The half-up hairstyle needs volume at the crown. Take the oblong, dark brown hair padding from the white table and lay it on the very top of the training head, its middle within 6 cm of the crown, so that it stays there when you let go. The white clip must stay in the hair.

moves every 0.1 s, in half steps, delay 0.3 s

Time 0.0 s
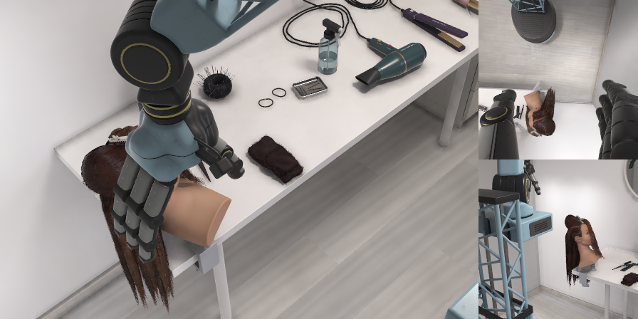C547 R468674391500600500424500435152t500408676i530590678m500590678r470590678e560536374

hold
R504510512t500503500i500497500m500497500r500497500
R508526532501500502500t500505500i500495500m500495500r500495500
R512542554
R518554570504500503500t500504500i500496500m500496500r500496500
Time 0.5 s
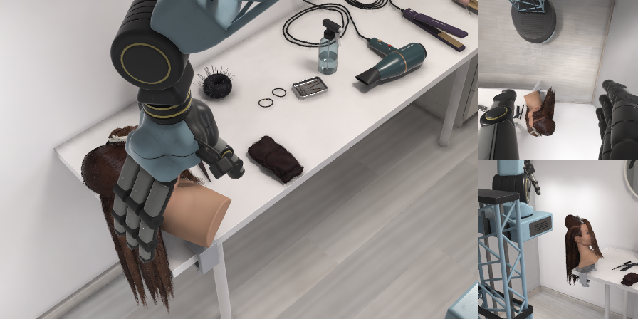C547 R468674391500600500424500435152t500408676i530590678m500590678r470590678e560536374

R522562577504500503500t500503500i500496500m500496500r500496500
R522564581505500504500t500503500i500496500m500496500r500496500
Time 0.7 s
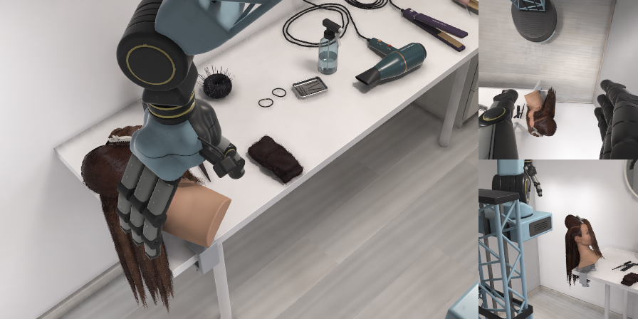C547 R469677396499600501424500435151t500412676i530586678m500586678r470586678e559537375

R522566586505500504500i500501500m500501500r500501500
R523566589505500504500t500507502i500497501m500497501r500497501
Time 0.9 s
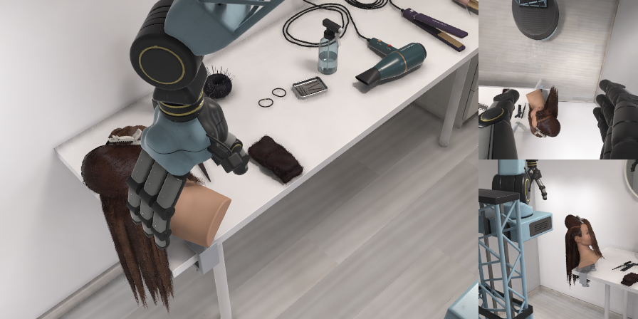C547 R472685405499600502424500435145t500414676i530583679m500583679r470583679e556539380

R523564589505500504500t500499499i500499499m500499499r500499499
R524564586505502504500t500501500i500499500m500499500r500499500
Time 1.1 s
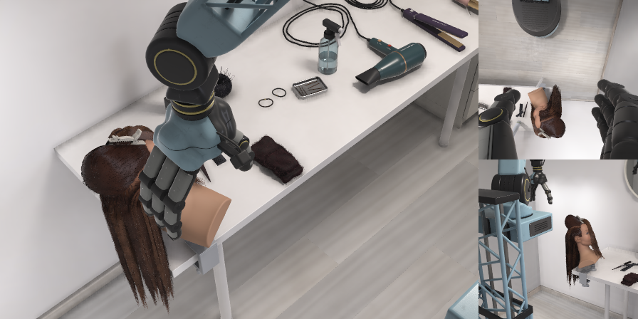C547 R474692414497600503424500435142t500416677i530581679m500581679r470581679e553542384

R524564586505502504500t500510502i500496501m500496501r500496501
R524564586505500504500t500500499i500501500m500501500r500501500
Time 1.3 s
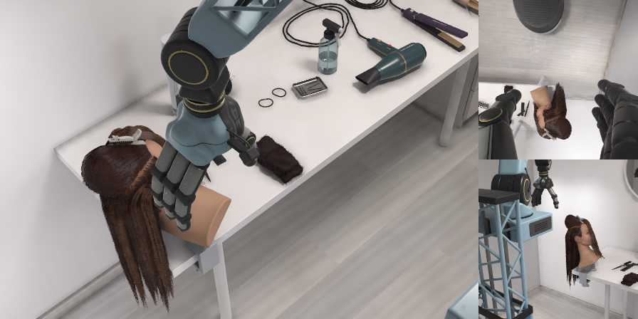C547 R476697421496600504424500435139t500418677i530581679m500581679r470581679e552543387

R525564588505500504500
R525562588505500504500i500502499m500502499r500502499
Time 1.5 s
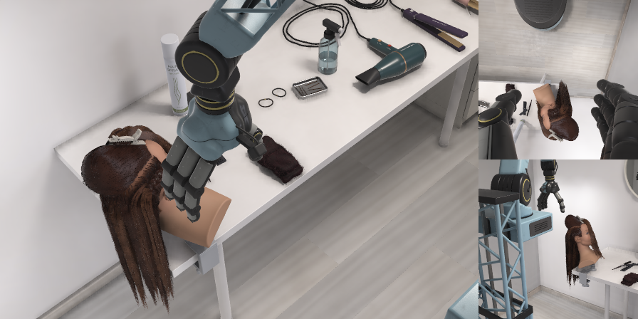C547 R479706433495600506423500436137t500419677i530580679m500580679r470580679e548548395

R525562588506500504500
R525562588
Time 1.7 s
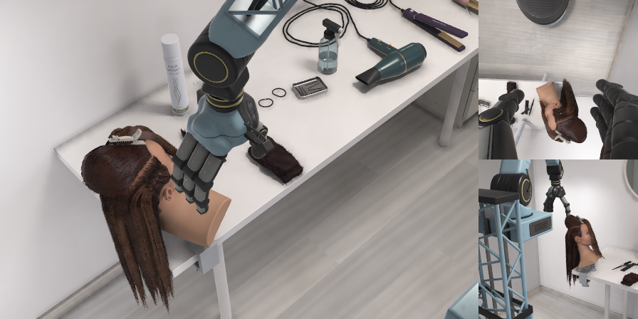C547 R481711440494600507423500436135t500421677i530579679m500579679r470579679e547549398

R524562586505500504500
R523562589505500504500
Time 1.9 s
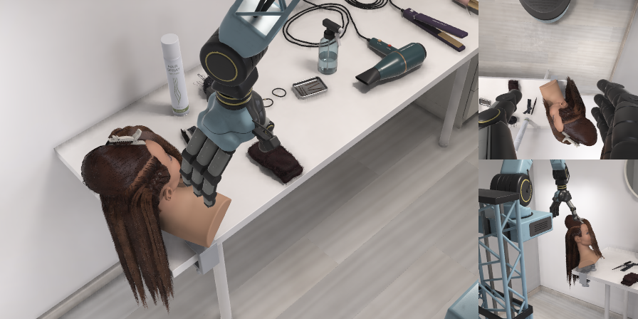C547 R484719452493599509424500436139t500418676i530580678m500580678r470580678e544556408

R526560590505500504500
R525562588505500504500
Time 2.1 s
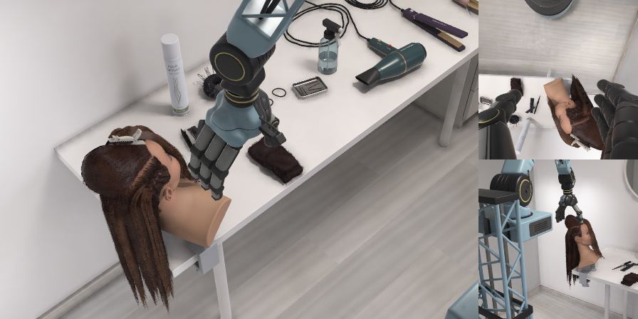C547 R487726461492599510424500436140t500418676i530580678m500580678r470580678e543561416

R525562588505502504500
R525562588505502504500
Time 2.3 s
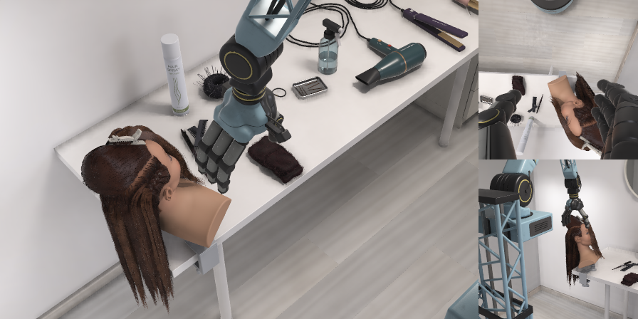C547 R490733470491599511424500435140t500418676i530580678m500580678r470580678e543566423

R525560588505500504500
R525562588505500504500
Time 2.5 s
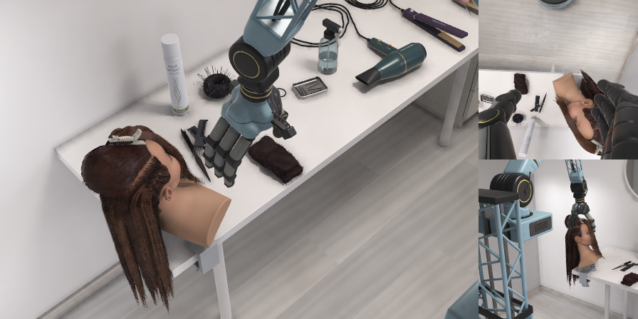C547 R492739480489599512423500436140t500418676i530580678m500580678r470580678e543572431

R525562588505500504500e509562561
R525562588506500504500e511564557
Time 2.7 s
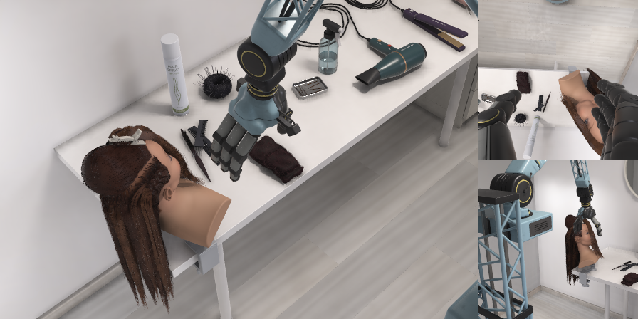C547 R494744487489598513423500436140t500418676i530580678m500580678r470580678e544575435

R524562586506500504500e520566560
R524564586505500504500e525570561
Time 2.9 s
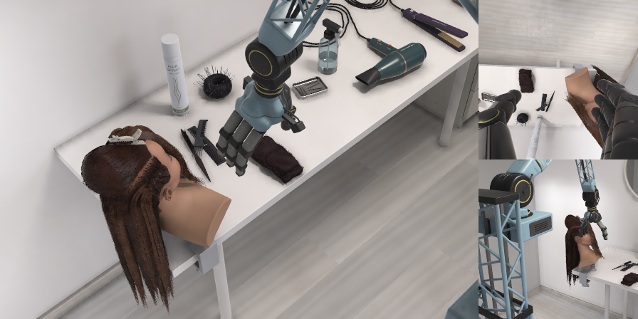C547 R498753498487598515423500436140t500417676i530580678m500580678r470580678e546585446

R525564588505500504500e526572559
R523566587505500504500e529576557
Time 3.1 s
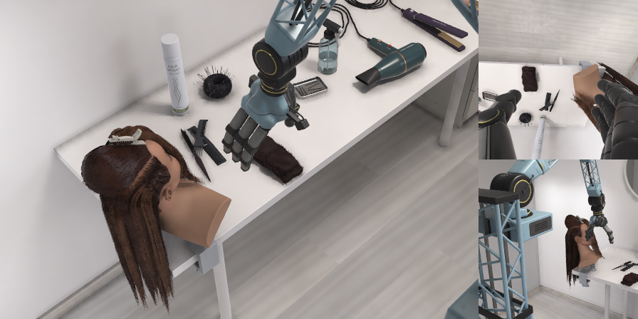C547 R500759507486598517423500436140t500417676i530581678m500580678r470580678e548592452

R521566584505500504500e530580554
R521568584505502504500e532582549
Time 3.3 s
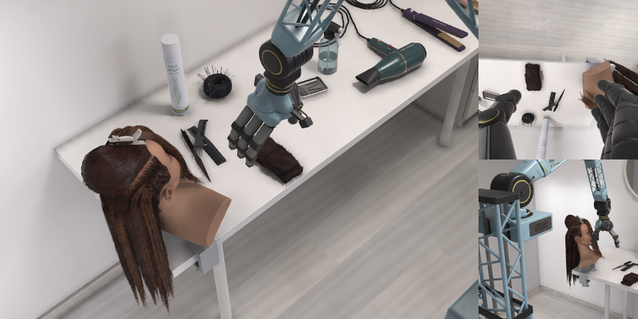C547 R502764515486597517423500436140t500417676i530581678m500581678r470581678e549596455

R520570582507502505500
R517572581
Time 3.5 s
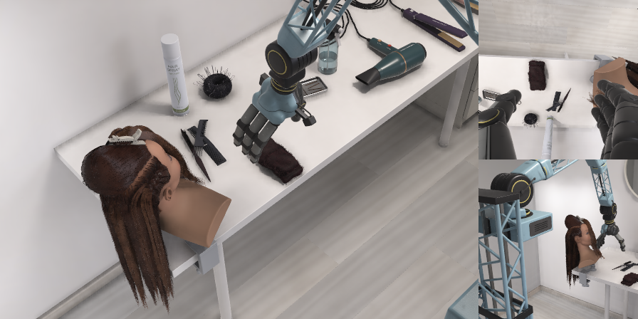C547 R505773526484597519423500436140t500417676i530581678m500580678r470580678e554608464

R513576577505500504500
R511580573
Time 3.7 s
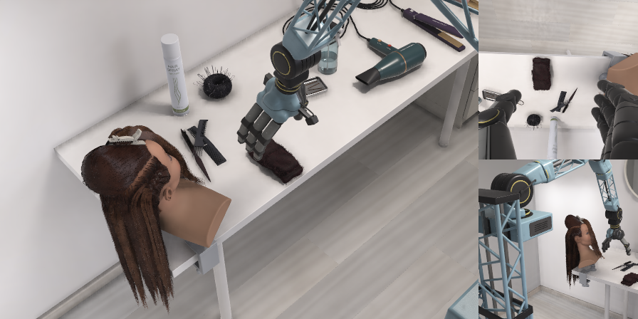C547 R507781535483596520423500436140t500417676i530581678m500581678r470581678e557618469

R508580563
R500574552
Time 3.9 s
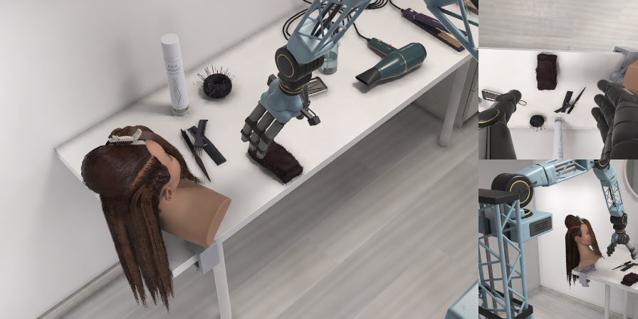C547 R509789543482596521423500436140t500417676i530581678m500581678r470581678e560628473

R496564536
R493552522
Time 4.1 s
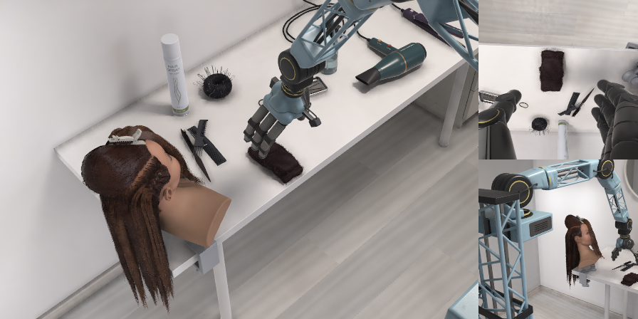C547 R510795549482596521423500436140t500417676i530581678m500581678r470581678e562634475

R494532510
R496512505503500501500
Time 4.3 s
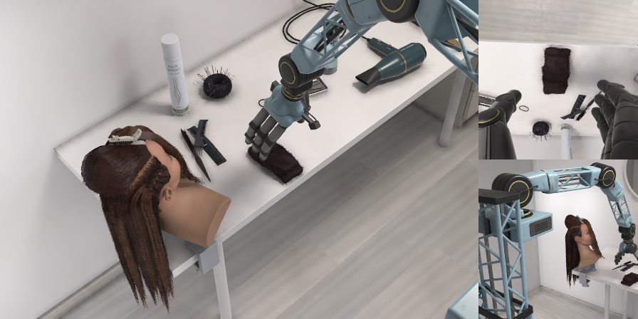C547 R510803554482596521423500436140t500417676i530581678m500581678r470581678e564646477

R498500501
hold
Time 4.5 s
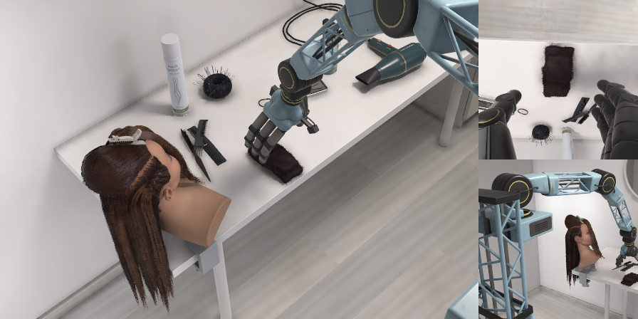C547 R509809556482596521423500436140t500417676i530581678m500581678r470581678e564656477

Rt500501500
R501514497t500505500i500497500m500497500r500497500
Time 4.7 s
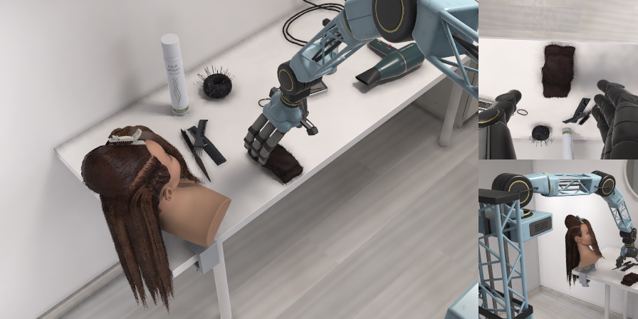C547 R509809556481596522423500436140t500417676i530581678m500581678r470581678e564656477

R503534492499498498500t500509500i500493500m500493500r500493500
R503554492496498497500t500511500i500490500m500490500r500490500
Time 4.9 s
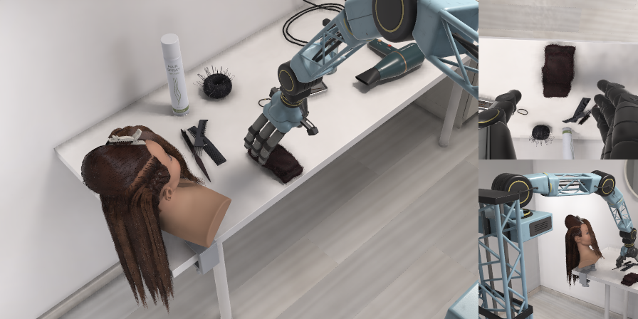C547 R509809556481596522423500436139t500418676i530581678m500581678r470581678e564656477

R496564502496500497500t500509500i500490500m500490500r500490500
R493562508497500499500t500506500i500489500m500489500r500489500
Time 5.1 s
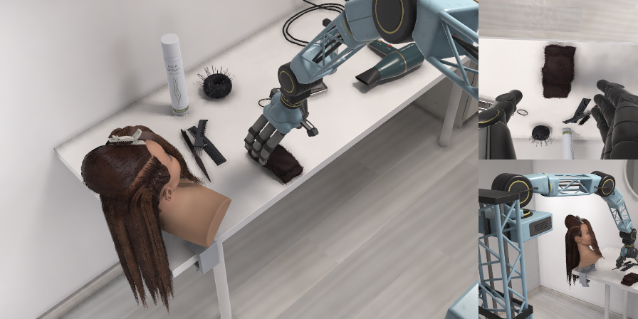C547 R509812555482596522423500436131t500422676i530577678m500577678r470577678e564659476

R493554508t500505500i500489500m500489500r500489500
R495538507500500500500t500505500i500489500m500489500r500489500
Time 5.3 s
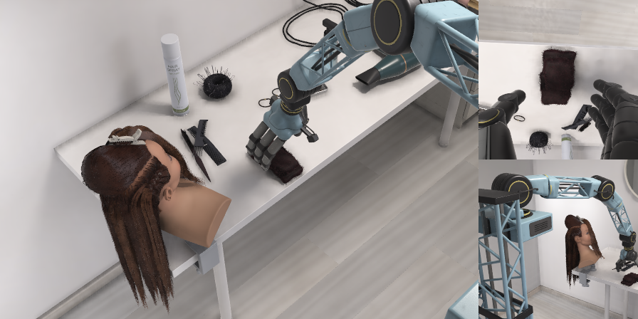C547 R509819555483596520423500436119t500428676i530570678m500570678r470570678e564667475

R496526505t500507500i500489500m500489500r500489500
R497512504t500508500i500489500m500489500r500489500
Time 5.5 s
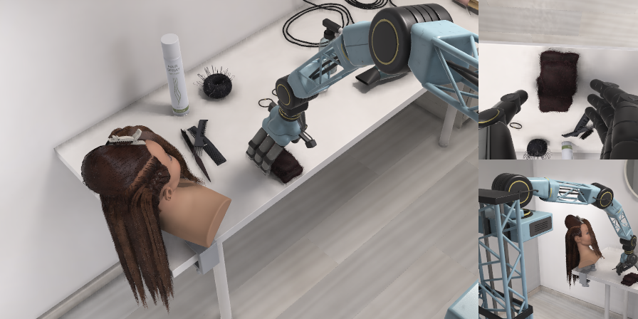C547 R508824556483597519424499436109t500431676i530564678m500563678r470563678e564676474

R500506500t500509500i500489500m500489500r500489500
Rt500509500i500489500m500489500r500489500
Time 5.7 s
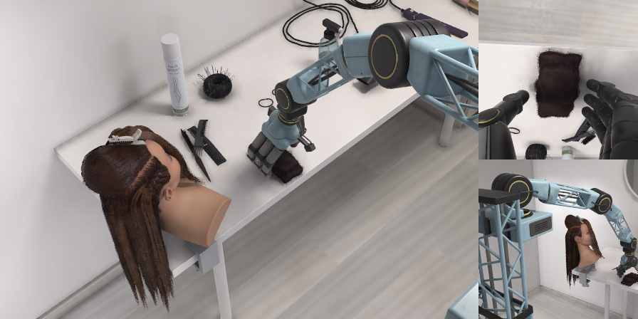C547 R508827557483597519424499435100t500434676i530557678m500557678r470557678e563681472

Rt500510500i500488500m500488500r500488500
Rt500510500i500489500m500489500r500489500
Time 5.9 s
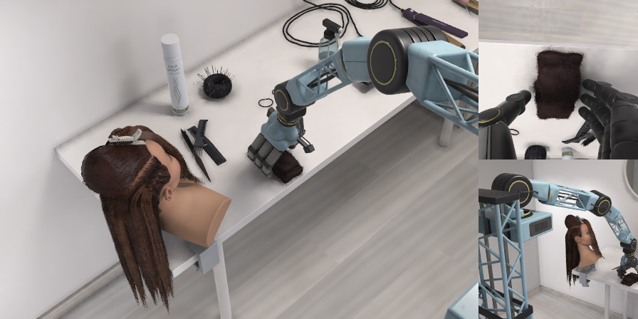C547 R508828557483597519424500436088t500439676i530550678m500550678r470550678e563681472

Rt500510500i500495500m500495500r500495500
Rt500511500i500496500m500495500r500496500
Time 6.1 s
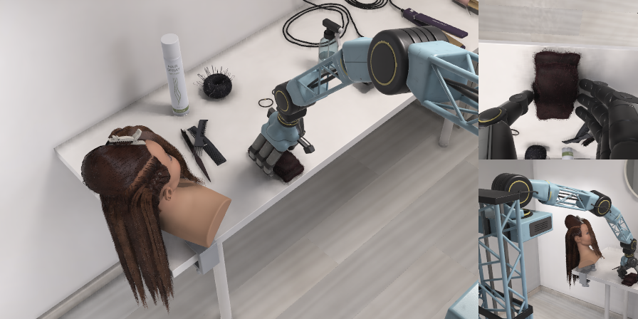C547 R508828557483597519424500436076t500444676i530543678m500543678r470543678e563681472

Rt500512500
Rt500507500i500499500m500499500r500499500
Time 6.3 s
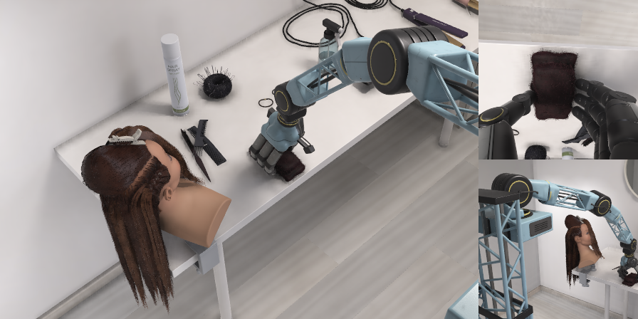C547 R508828557483597520424500436068t500448676i530538678m500539678r470538678e563681472

Rt500502499i500497499m500497499r500497499
Rt500502499i500496499m500496499
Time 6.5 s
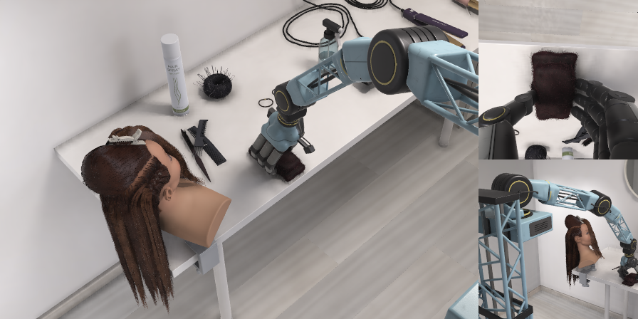C547 R508828557483597520424500436062t500453676i530537678m500539679r470537678e563681472

Rt500502499
Ri500497500
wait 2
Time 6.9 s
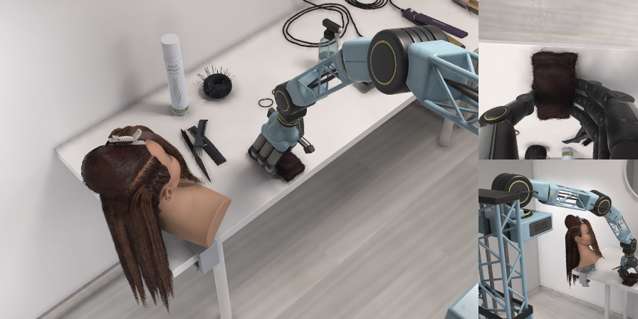C547 R508828557483597520424500436061t500454676i530535678m500538678r470534677e563681472

R500484500
R501458497
R500428496
R500410491
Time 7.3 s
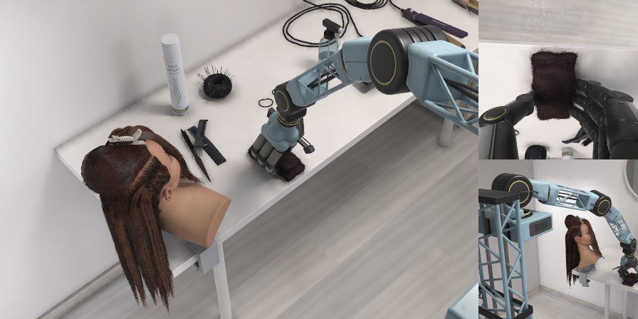C547 R508828557483597519424500436061t500454676i530535678m500538678r470534677e563680473

R495400487
R492394484
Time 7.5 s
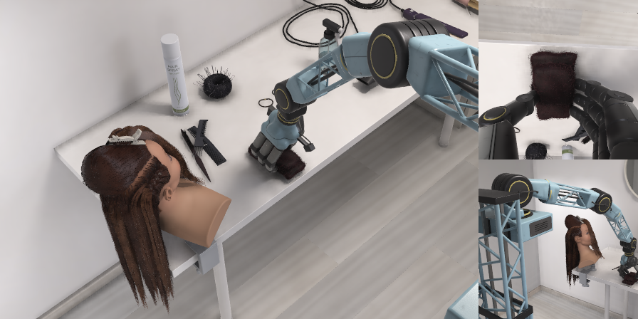C547 R508823557483596520424500436061t500454676i530535678m500538678r470534677e563671475

R486390482
R483390480
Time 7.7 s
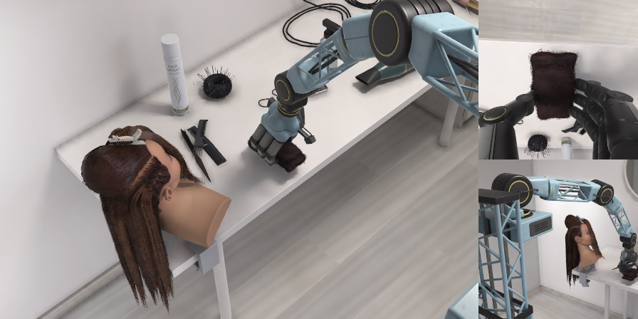C547 R508816556483596520423500436061t500454676i530535678m500538678r470534677e563664476

R477392478
R474394475
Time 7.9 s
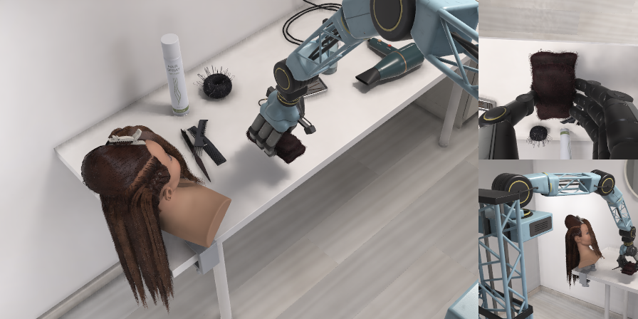C547 R507802554483596520423500436061t500454676i530535678m500538678r470534677e562646476

R470394473e479404473
R465398471
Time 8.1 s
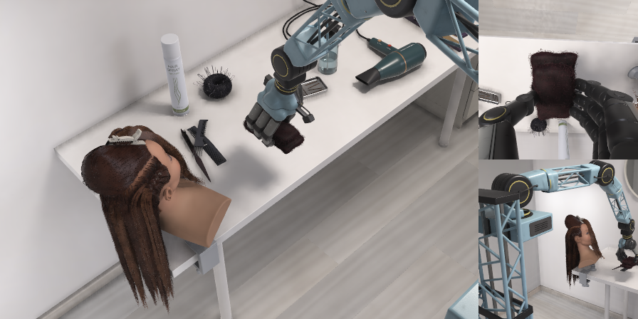C547 R506793552483596520423500436061t500454676i530535678m500538678r470534677e562640476

R459400469
R458402467
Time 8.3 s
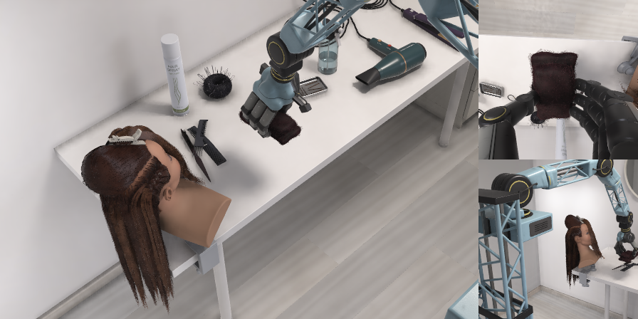C547 R502779549483596520423500436061t500454676i530535678m500538678r470534677e559624472

R456404467499498498500
R451408462
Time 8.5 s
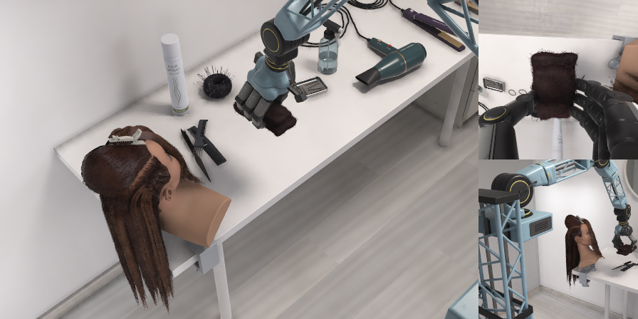C547 R499769546483596520423500436061t500454676i530535678m500538678r470534677e557615468

R445412459
R443414460
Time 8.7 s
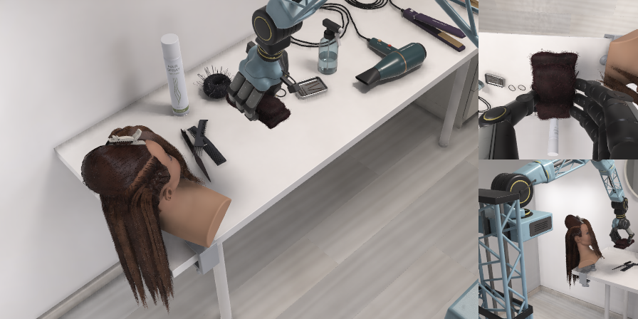C547 R494758543483596520423500436061t500454676i530535678m500538678r470534677e555607464

R440418457
R436420454
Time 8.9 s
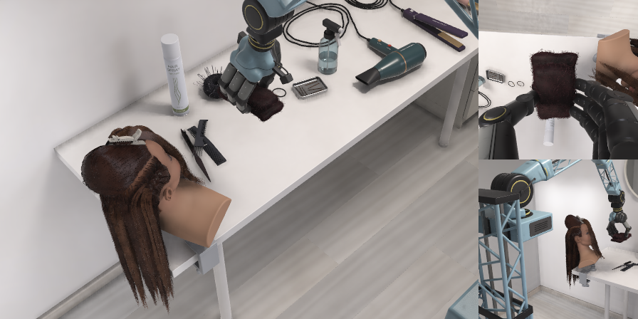C547 R489749538483596520424500435061t500454676i530535678m500538678r470534677e553600460

R432426452
R430432448
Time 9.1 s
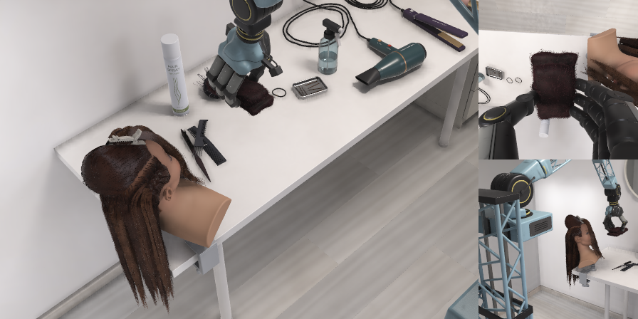C547 R483740534483596520424500435061t500454676i530535678m500538678r470534677e551594455

R429438445
R425442442
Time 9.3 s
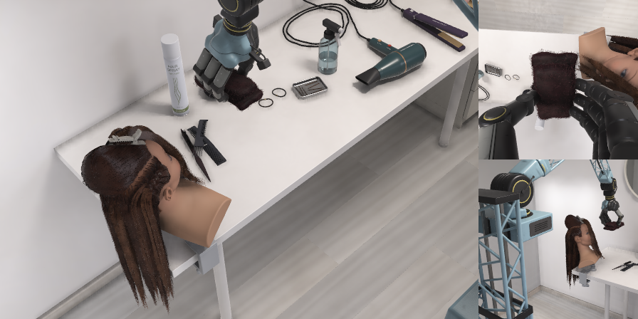C547 R476732529483597520424500435061t500454676i530535678m500538678r470534677e548589450

R427454441
R430462446
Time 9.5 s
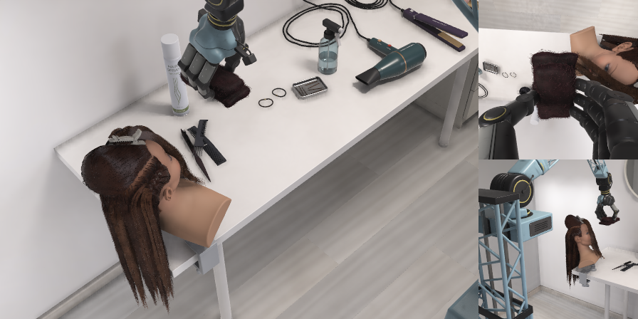C547 R470726525483597520424500435061t500454676i530535678m500538678r470534677e546587448

R441474452
R452484459e470498468
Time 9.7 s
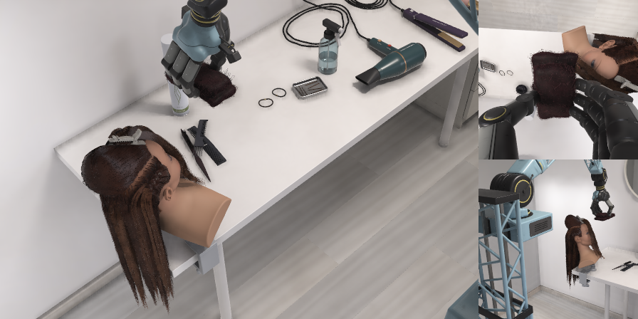C547 R460719517483597520424500435061t500454676i530535678m500538678r470534677e541584440

R468492474
R486496489
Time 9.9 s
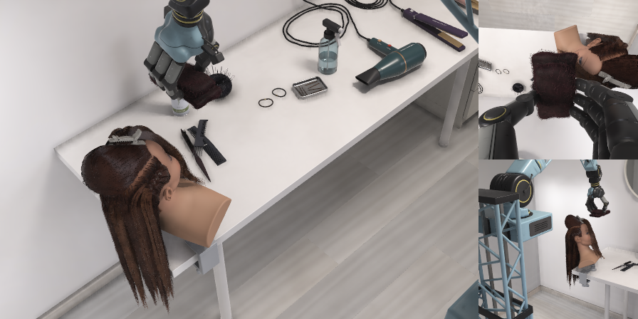C547 R453715512483597520424500435061t500454676i530535678m500538678r470534677e538583437

hold
hold
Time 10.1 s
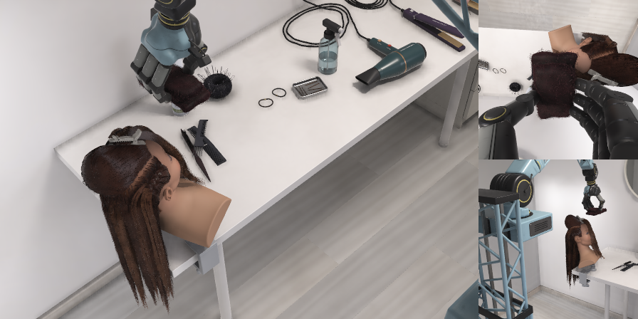C547 R449714508483597520424500435061t500454676i530535678m500538678r470534677e535583434

hold
R495500496
